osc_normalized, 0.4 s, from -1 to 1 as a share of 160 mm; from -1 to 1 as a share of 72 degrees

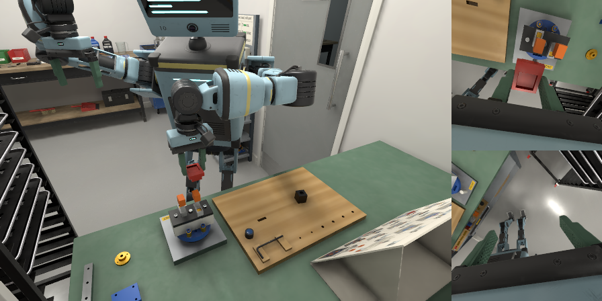R 410 -257 410, 0 0 -100, 0 -100 0, 110. L 499 102 211, 0 0 -100, 59 -81 0, 43. Base. Camera 1008 296 603, -83 -16 -53, -19 98 0

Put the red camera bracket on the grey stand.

[0.000, 0.000, 0.000, 0.000, 0.000, 0.000, -1.00, 0.044, -0.183, -0.358, 0.000, 0.000, 0.000, 0.39, 0.000, 0.000, 0.000]
